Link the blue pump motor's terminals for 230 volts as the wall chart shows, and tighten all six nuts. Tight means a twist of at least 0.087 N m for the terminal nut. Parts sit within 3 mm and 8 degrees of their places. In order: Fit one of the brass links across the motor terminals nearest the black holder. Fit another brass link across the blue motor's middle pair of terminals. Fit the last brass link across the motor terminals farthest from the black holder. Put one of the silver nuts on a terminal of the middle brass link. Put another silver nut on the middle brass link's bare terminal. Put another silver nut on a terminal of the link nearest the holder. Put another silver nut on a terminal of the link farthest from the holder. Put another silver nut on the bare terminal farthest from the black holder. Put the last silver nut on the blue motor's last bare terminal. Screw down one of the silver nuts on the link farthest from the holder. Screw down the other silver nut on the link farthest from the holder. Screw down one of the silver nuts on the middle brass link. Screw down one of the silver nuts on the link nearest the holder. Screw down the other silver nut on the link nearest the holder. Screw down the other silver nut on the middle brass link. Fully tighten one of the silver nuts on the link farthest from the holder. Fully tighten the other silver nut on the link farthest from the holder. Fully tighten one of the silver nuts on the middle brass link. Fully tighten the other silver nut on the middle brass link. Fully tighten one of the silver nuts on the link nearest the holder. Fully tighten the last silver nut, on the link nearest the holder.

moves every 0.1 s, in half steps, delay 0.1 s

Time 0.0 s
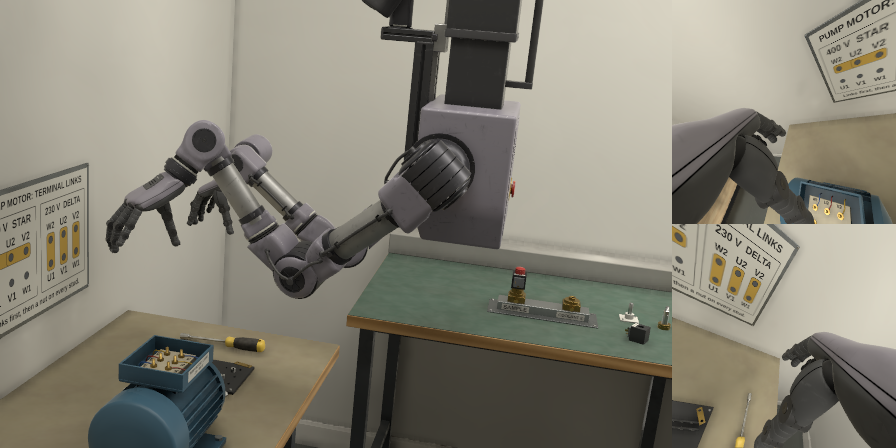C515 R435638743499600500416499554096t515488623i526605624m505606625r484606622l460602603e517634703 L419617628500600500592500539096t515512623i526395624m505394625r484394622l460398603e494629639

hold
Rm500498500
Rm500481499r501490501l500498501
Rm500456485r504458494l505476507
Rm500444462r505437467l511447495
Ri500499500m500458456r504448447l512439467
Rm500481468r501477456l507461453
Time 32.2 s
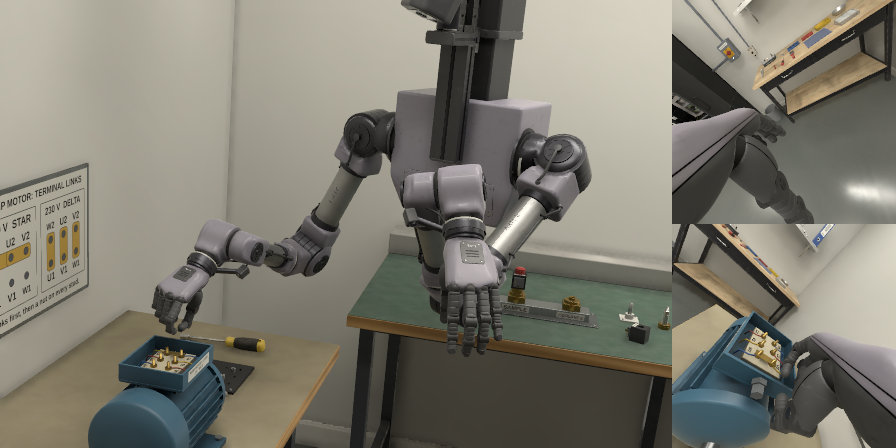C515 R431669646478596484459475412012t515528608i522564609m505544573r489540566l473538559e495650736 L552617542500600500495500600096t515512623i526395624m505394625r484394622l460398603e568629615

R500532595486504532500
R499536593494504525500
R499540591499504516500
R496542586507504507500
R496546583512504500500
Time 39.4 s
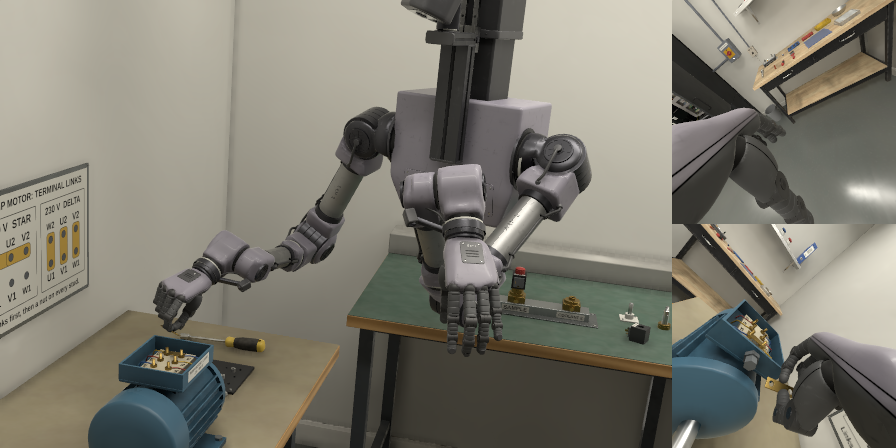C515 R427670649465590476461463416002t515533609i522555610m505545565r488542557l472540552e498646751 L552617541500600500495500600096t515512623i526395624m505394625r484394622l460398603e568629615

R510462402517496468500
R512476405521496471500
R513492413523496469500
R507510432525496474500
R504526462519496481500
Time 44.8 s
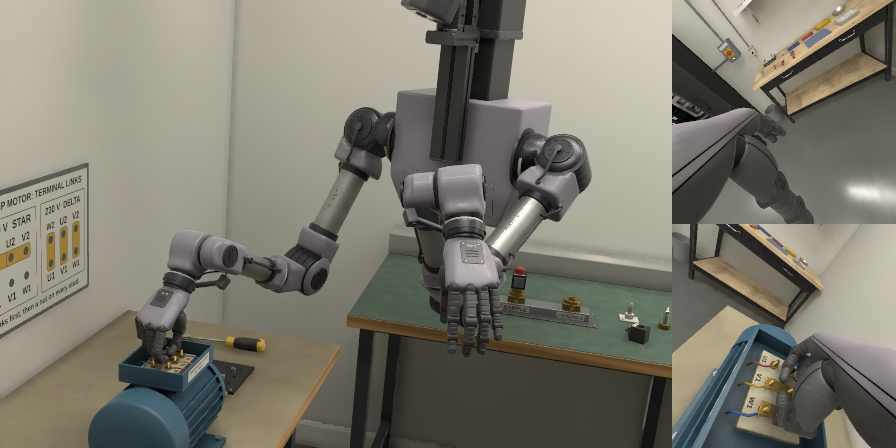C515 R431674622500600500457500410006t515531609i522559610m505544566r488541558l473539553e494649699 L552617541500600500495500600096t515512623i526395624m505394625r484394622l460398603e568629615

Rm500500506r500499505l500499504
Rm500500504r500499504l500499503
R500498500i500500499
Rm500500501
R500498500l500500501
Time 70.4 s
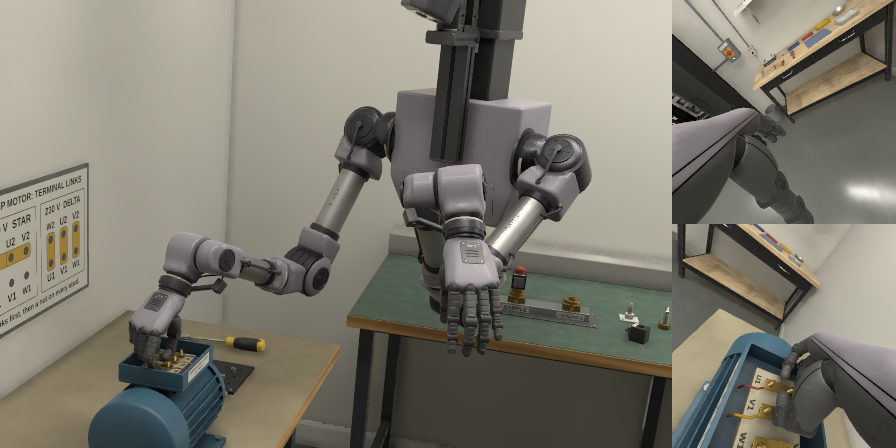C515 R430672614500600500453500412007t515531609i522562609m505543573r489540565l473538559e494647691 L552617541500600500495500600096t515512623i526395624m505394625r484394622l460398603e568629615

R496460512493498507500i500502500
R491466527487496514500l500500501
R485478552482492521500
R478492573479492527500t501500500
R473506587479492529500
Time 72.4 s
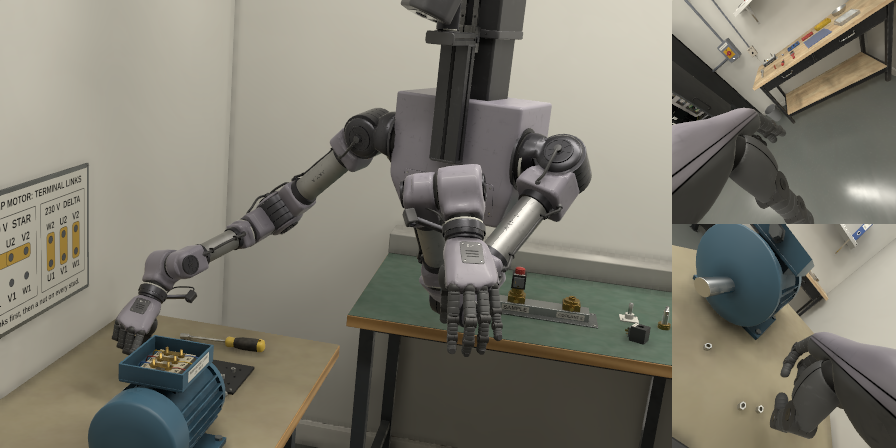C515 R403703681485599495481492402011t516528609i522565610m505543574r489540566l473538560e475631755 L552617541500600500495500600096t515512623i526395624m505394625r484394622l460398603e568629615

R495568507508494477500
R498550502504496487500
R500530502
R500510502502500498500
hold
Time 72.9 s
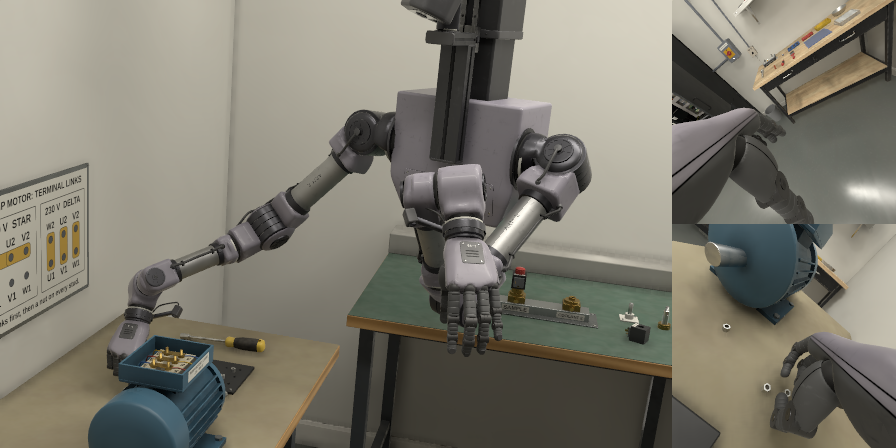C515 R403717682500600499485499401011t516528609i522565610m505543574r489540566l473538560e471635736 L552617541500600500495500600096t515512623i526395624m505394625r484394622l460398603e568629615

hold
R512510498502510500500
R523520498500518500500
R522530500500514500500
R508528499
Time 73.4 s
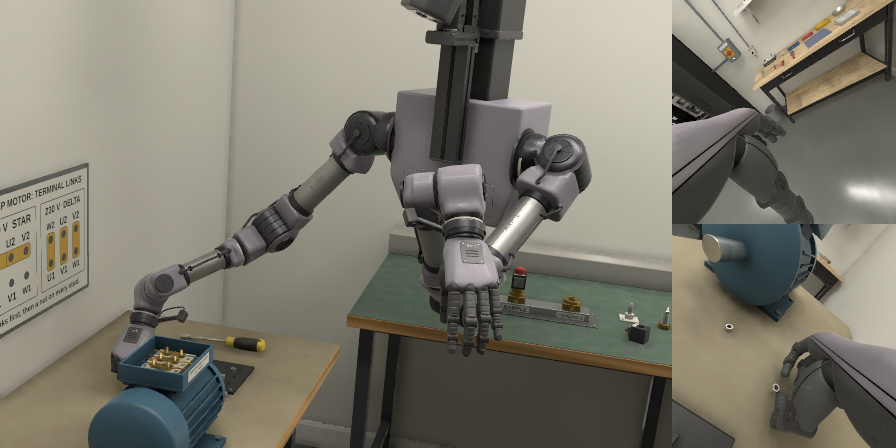C515 R406720682501600500477500403011t516528609i522565610m505543574r489540566l473538560e474637738 L552617541500600500495500600096t515512623i526395624m505394625r484394622l460398603e568629615

R498514498
R498504500
hold
Rt500501500i500498500
Rt500504500i500495500
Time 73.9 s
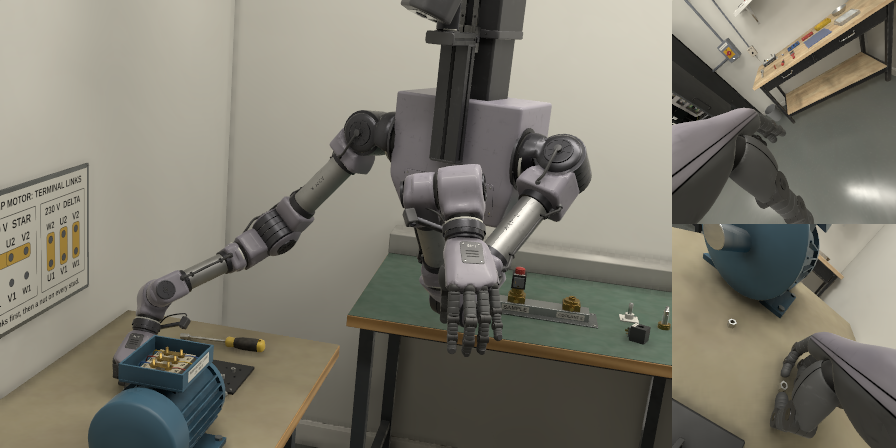C515 R406723682500600500476500403010t516529608i522565609m505543574r489540566l473538560e475638736 L552617541500600500495500600096t515512623i526395624m505394625r484394622l460398603e568629615

hold
Ri500495500
Rt500502500i500496500
Rt500502500i500496500
Rt500502500i500496500
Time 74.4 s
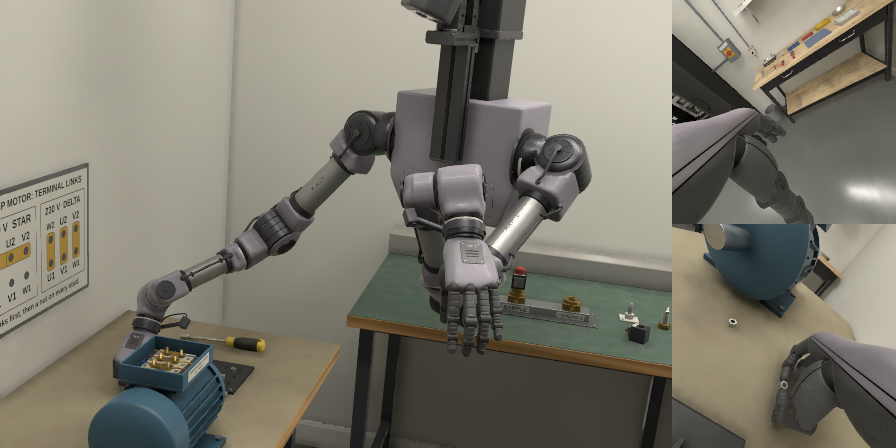C515 R406723682500600500476500403002t516533608i522558609m505543574r489540566l473538560e475638737 L552617541500600500495500600096t515512623i526395624m505394625r484394622l460398603e568629615

Rt500503500i500496500
Rt499500500i500499500
Rt500502498i500498498m500500498r500500498l500500498
Rt500503498i500498498m500500497r500500497
Rt501504498i500496498m500500497l500500497
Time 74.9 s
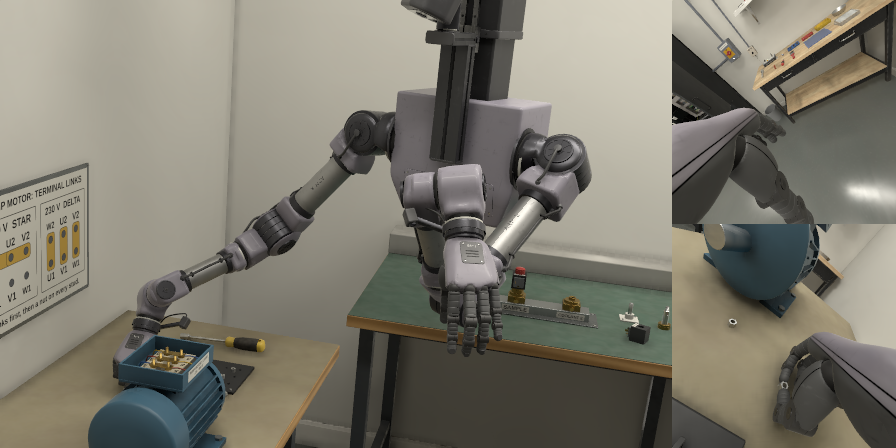C515 R406723682500600500476500403000t515534608i522555609m505543573r489540565l473538559e475638737 L552617541500600500495500600096t515512623i526395624m505394625r484394622l460398603e568629615

Rt501504499m500500497r500500497
Rm500500497r500500497l500500498
Rm500500497l500500498
Rm500500497r500501497l500500498
R500496500
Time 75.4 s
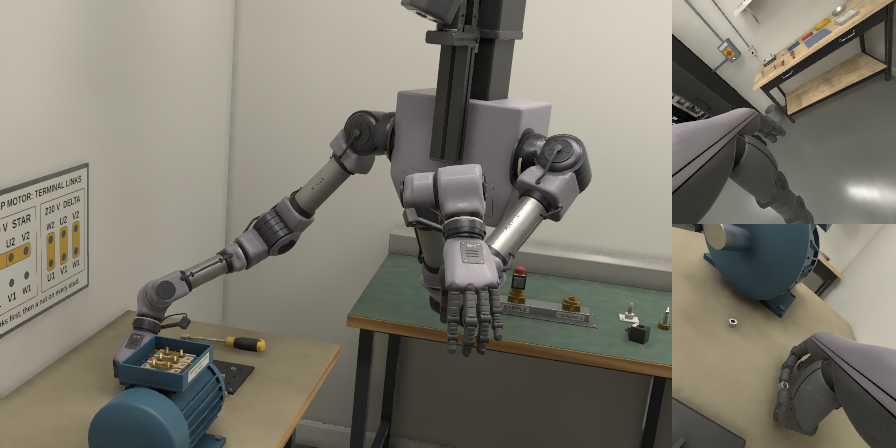C515 R406723682500600500476500403000t515535607i522555609m505543568r489540560l473538555e475638737 L552617541500600500495500600096t515512623i526395624m505394625r484394622l460398603e568629615

R500492500m500500497l500501498
R500482500500500502500m500501498r500501499
R498470498499500504500
R497458493496498512500
R496450487492494521500
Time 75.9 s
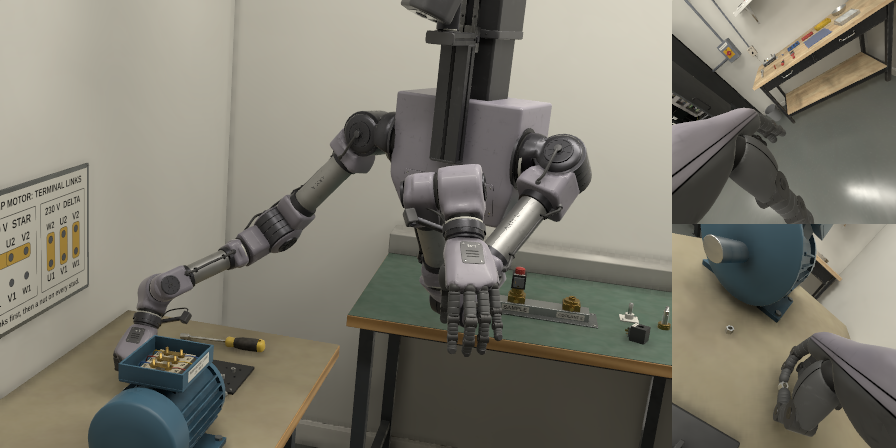C515 R406718682498600500476499403000t515535607i522555609m505544565r488542558l473539553e476638740 L552617541500600500495500600096t515512623i526395624m505394625r484394622l460398603e568629615

R497444479491494529500
R499440471488492533500
R500440464488492535500
R500442462488492536500
R503444458486492536500
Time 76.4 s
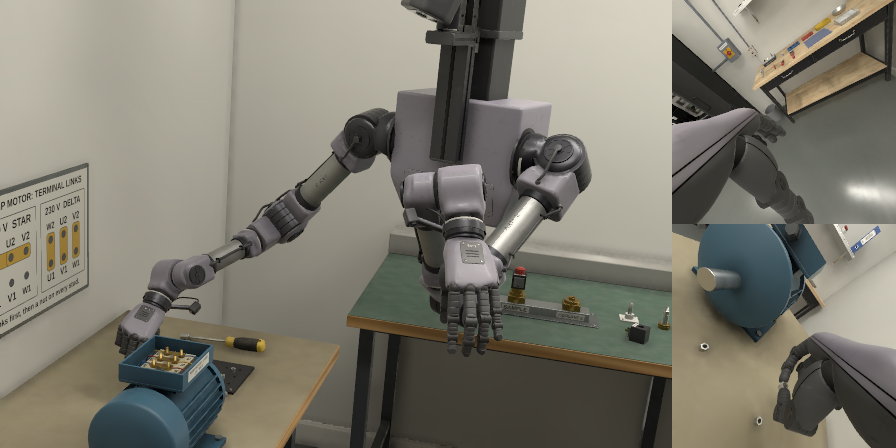C515 R404702674470595490485485402000t515535607i522555609m505544565r488542558l473539553e479635752 L552617541500600500495500600096t515512623i526395624m505394625r484394622l460398603e568629615

R505448456484492534500
R506450454484492534500
R508452455484492532500
R510452453485492526500
R512454453489490516500
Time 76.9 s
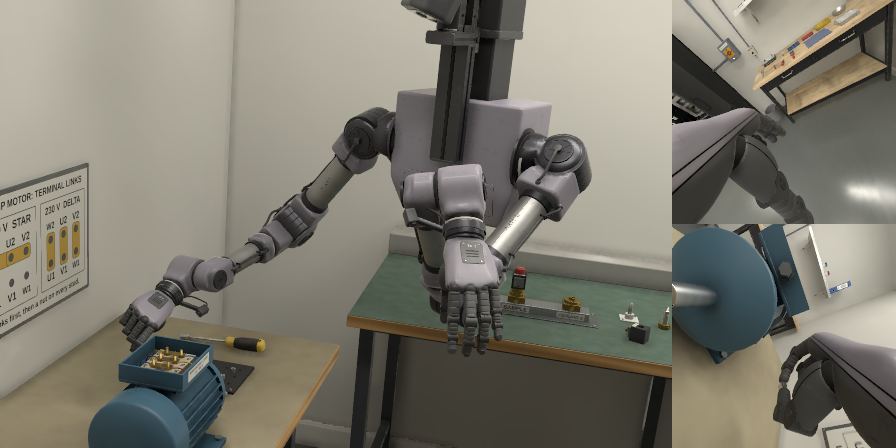C515 R405688662444579474499469405000t515535607i522555609m505544565r488542558l473539553e485638754 L552617541500600500495500600096t515512623i526395624m505394625r484394622l460398603e568629615

R514452452494490509500
R517454450498492502500
R521454449499492496500
R521456449502490490500
R523458449507490481500
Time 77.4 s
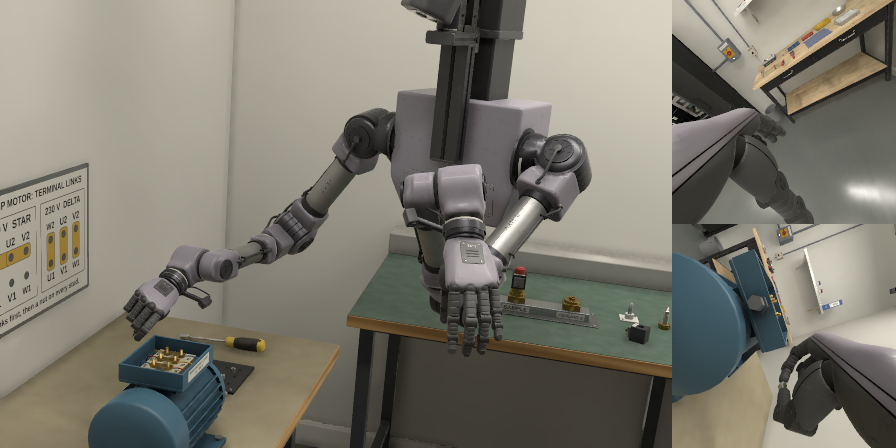C515 R410675648444576467508465407000t515535607i522555609m505544565r488542558l473539553e485641749 L552617541500600500495500600096t515512623i526395624m505394625r484394622l460398603e568629615

R525458447513492474500
R529460446517492470500
R531464446519490469500
R534470445522490467500
R535478447523492469500
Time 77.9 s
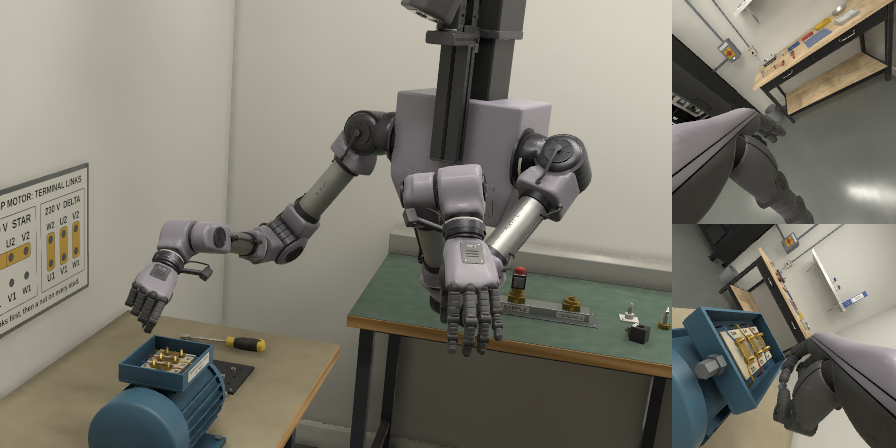C515 R418665634468591475509476403000t515535607i522555609m505544565r488542558l473539553e480642733 L552617541500600500495500600096t515512623i526395624m505394625r484394622l460398603e568629615

R535488449523492469500
R528498456523492471500
R520510467525492474500
R514520476522494477500
R509526485515496484500
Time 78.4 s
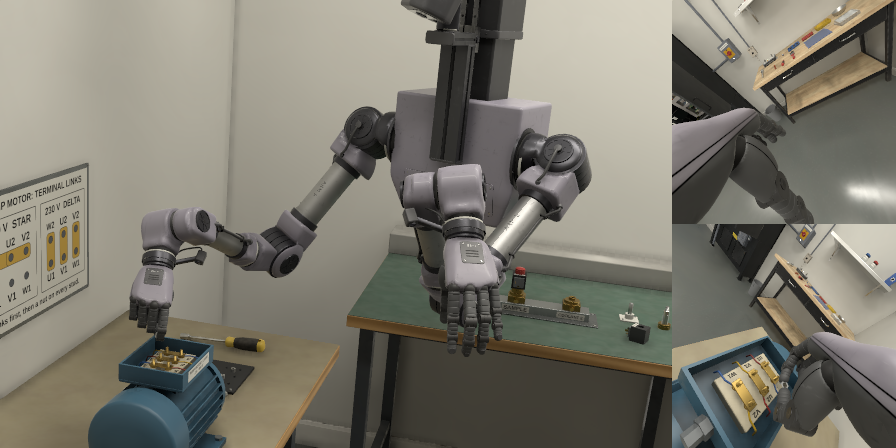C515 R427664623494600494512495401000t515535607i522555609m505544565r488542558l473539553e478642706 L552617541500600500495500600096t515512623i526395624m505394625r484394622l460398603e568629615

R503526494510498491500
R500518502
hold
hold
hold
R500504500
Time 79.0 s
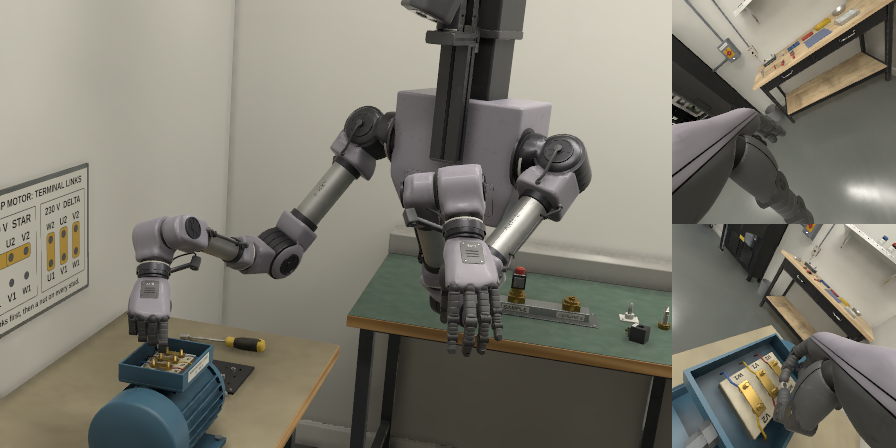C515 R428669622500600500514500401000t515535607i522555609m505544565r488542558l473539553e478640699 L552617541500600500495500600096t515512623i526395624m505394625r484394622l460398603e568629615

R500508500
R500508500
R500508500
R500508500
R500506500
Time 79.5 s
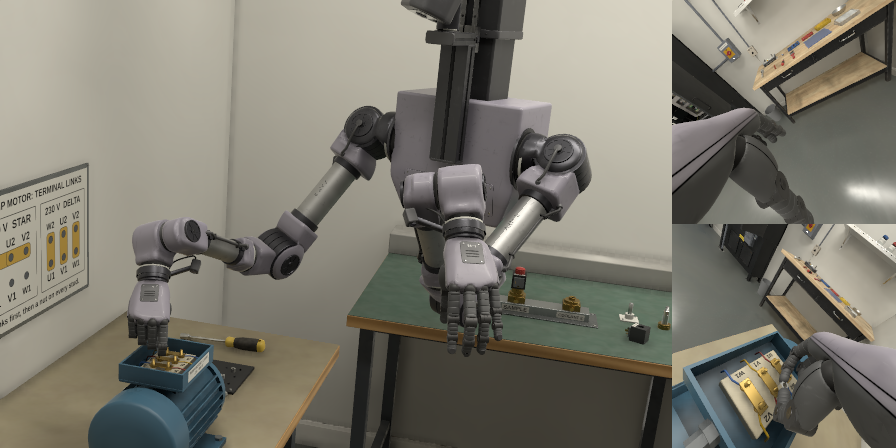C515 R428671622500600500513500401000t515535607i522555609m505544565r488542558l473539553e478641699 L552617541500600500495500600096t515512623i526395624m505394625r484394622l460398603e568629615

R500506500
R500506500
R500506500
R500506500
hold
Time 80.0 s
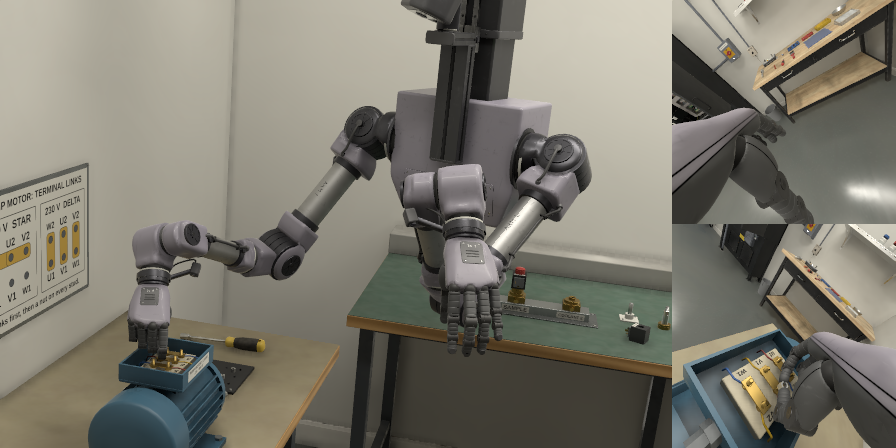C515 R428673622500600500514500401000t515535607i522555609m505544565r488542558l473539553e479641699 L552617541500600500495500600096t515512623i526395624m505394625r484394622l460398603e568629615

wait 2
Rt501502500i500498499
Rt500499500i500499500
R500498500i500501500
hold
Rt500499500i500502500
Rt500499500
Rt500497500i500503500
Rt500498500i500504500m500500502r500499502l500500501
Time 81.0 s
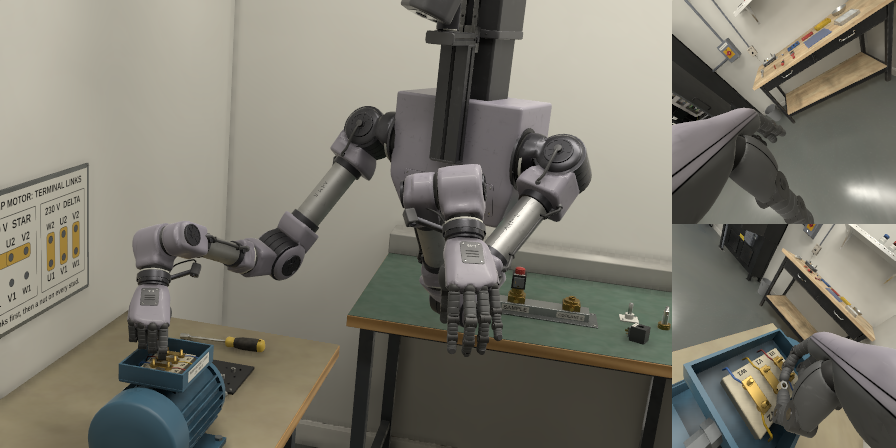C515 R428673622500600500514500401003t515533608i522557609m505544565r488542558l473539553e479641699 L552617541500600500495500600096t515512623i526395624m505394625r484394622l460398603e568629615

Rt500499500m500499505r500499505l500499504
Rm500499507r500499506
Rm500500506r500499505l500499504
Rm500500504r500500503l500499503
R500498500r500500502
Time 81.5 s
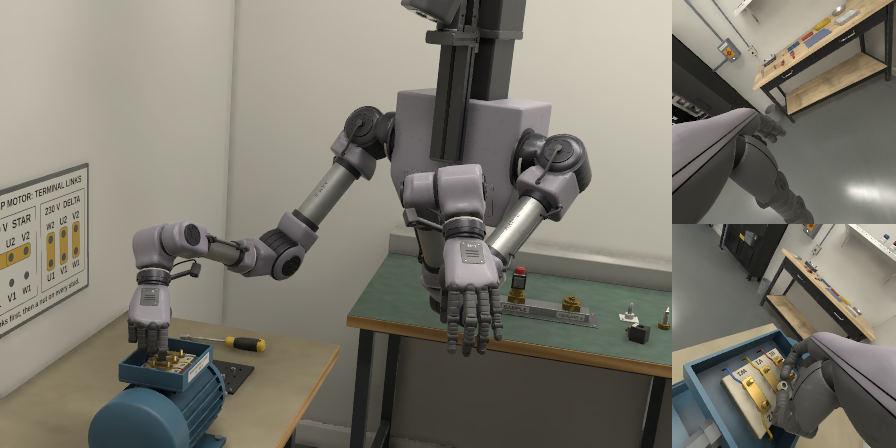C515 R428673622500600500514500401006t515531608i522561609m505543572r489540564l473538558e479641699 L552617541500600500495500600096t515512623i526395624m505394625r484394622l460398603e568629615

R500496500m500500502
R500488500t500497500i500504500
R500476500
R497470504495500503500
R496468510490502509500
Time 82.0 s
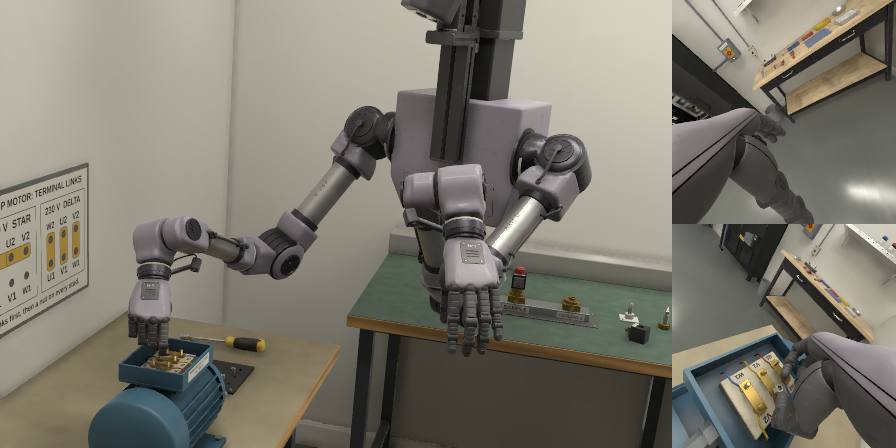C515 R428669622500600500514500401010t515529608i522564609m505543574r489540566l473537559e478640699 L552617541500600500495500600096t515512623i526395624m505394625r484394622l460398603e568629615

R492474521485504516500
R486482534480504523500
R480492549477506527500
R474500560477506529500
R473510564479506529500
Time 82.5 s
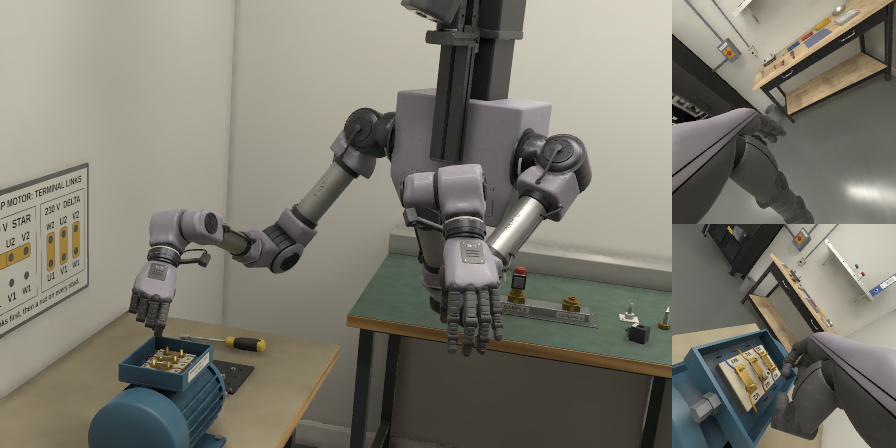C515 R423663630480597484511485402011t515528608i523565609m505543574r489540566l473537559e478643717 L552617541500600500495500600096t515512623i526395624m505394625r484394622l460398603e568629615

R471516564479506531500
R471524564480508533500
R471528562482508534500
R472530560484508532500
R472532560489508527500
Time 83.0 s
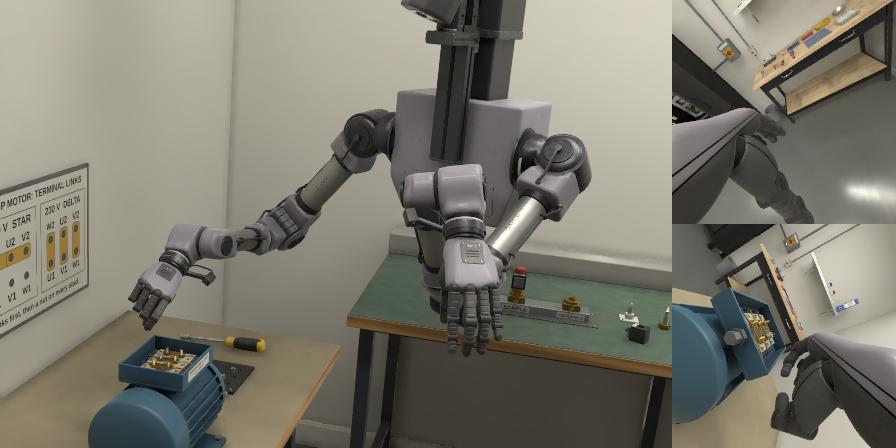C515 R414668647452582470511471405011t515528608i523565609m505543574r489540566l473537559e480638747 L552617541500600500495500600096t515512623i526395624m505394625r484394622l460398603e568629615

R470536558495508519500
R468538556498508512500
R469540552503508505500
R471542550506508499500
R472544548508508489500
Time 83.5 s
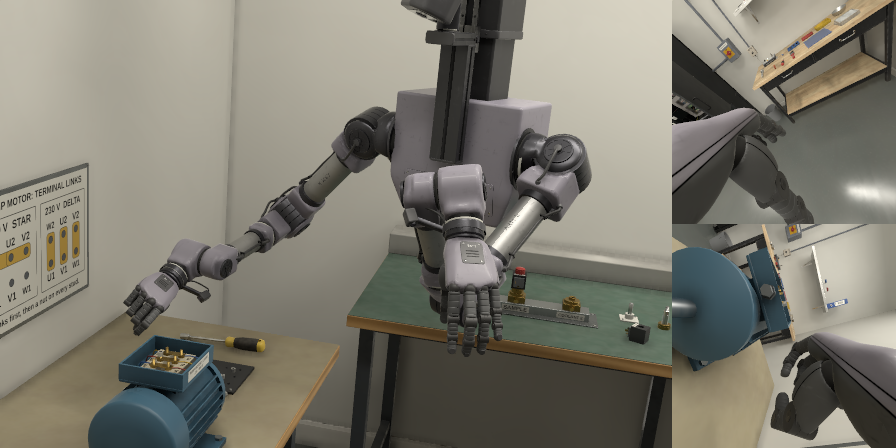C515 R406678662441575472508471405011t515528608i523565609m505543574r489540566l473537559e483633759 L552617541500600500495500600096t515512623i526395624m505394625r484394622l460398603e568629615

R470546546512508480500
R468548543515508472500
R471550538516508468500
R474554534516506466500
R476558533514506464500
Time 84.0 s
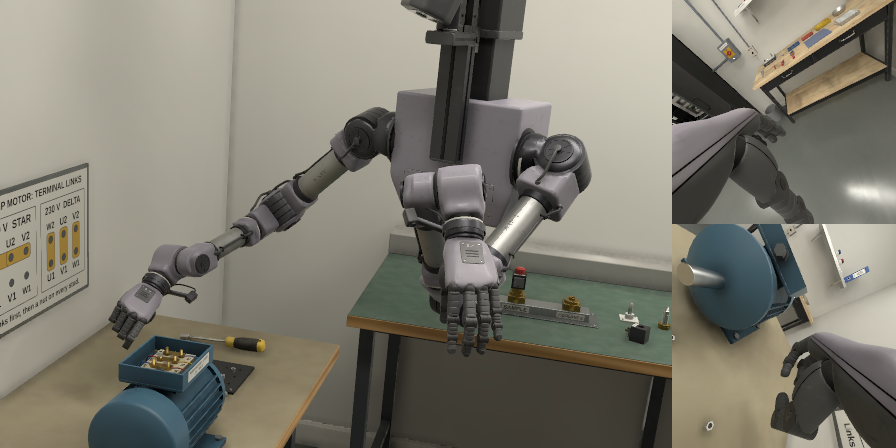C515 R399692674457589485495482402011t515528608i523565609m505543574r489540566l473537559e477630758 L552617541500600500495500600096t515512623i526395624m505394625r484394622l460398603e568629615

R477562529512506464500
R480564523510506463500
R485564516510506465500
R488560508512506467500
R493552505509506473500
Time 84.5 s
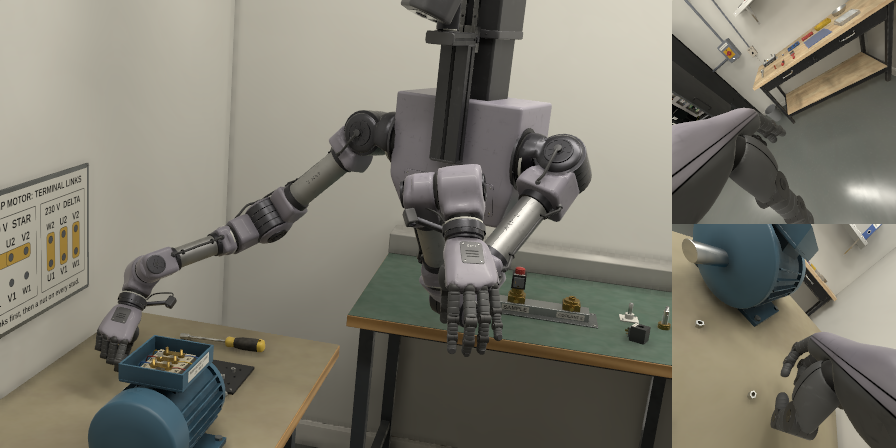C515 R395710681489599496486495401011t515528608i523565609m505543574r489540566l473537559e470632741 L552617541500600500495500600096t515512623i526395624m505394625r484394622l460398603e568629615

R498540502505504485500
R502530502503502492500
hold
hold
R498500502502500500500
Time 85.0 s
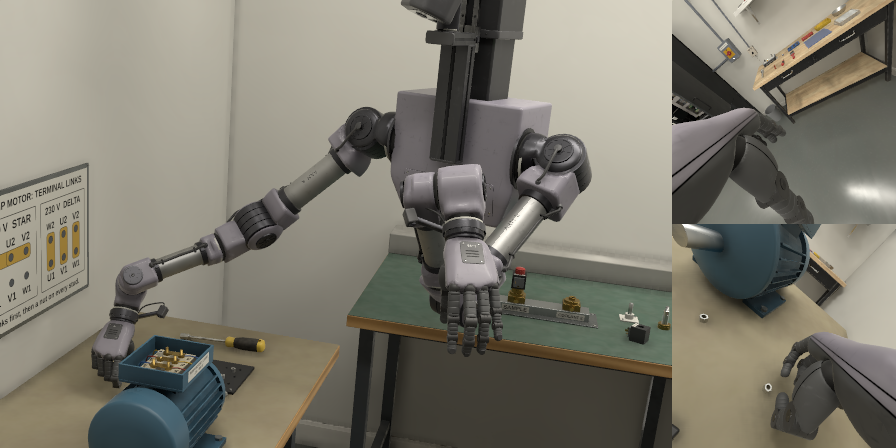C515 R395717681500600499484499401011t515528608i523565609m505543574r489540566l473537559e465632724 L552617541500600500495500600096t515512623i526395624m505394625r484394622l460398603e568629615

hold
hold
R504502503500514500500
R508504501500528500500
R514506502500534500500
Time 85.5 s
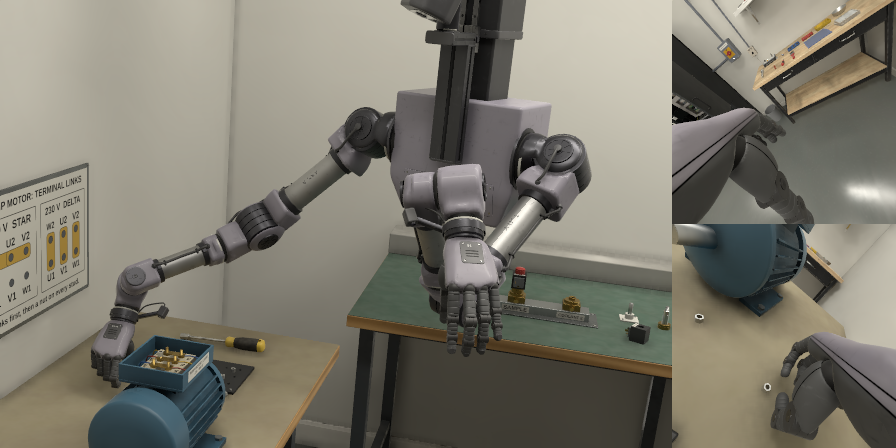C515 R395717681500600500477500403011t515528608i523565609m505543574r489540566l473537559e466632725 L552617541500600500495500600096t515512623i526395624m505394625r484394622l460398603e568629615

R512506498500534500500
R509508497500530500500
R508514499498526500500
R506524501
R502526500500504502500
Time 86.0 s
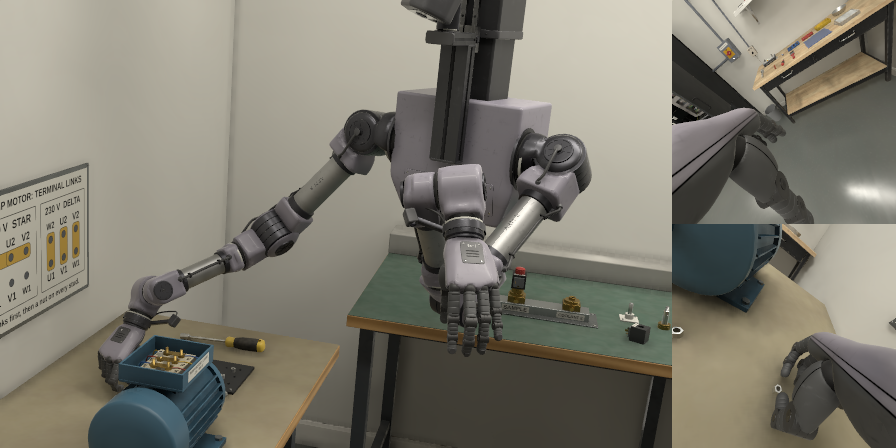C515 R398720681501600499452500412011t515528608i523565609m505543574r489540566l473537559e474638734 L552617541500600500495500600096t515512623i526395624m505394625r484394622l460398603e568629615

R498516498
hold
hold
Rt500503501i500499501
Rt500506500i499496500
hold
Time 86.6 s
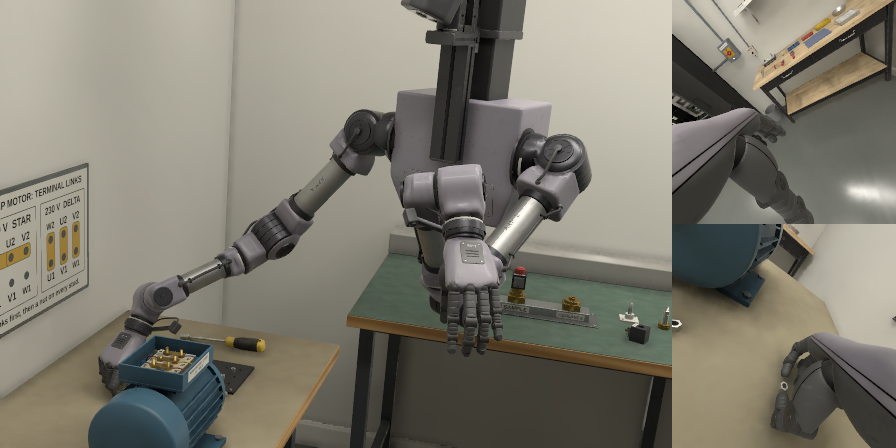C515 R398723681500600500451499413010t515529608i523565609m505543574r489540566l473537559e475639732 L552617541500600500495500600096t515512623i526395624m505394625r484394622l460398603e568629615

Rt500503500i499495500
Ri499495500
Rt500501500
Rt500502500i500495500
Rt500503500i500495500
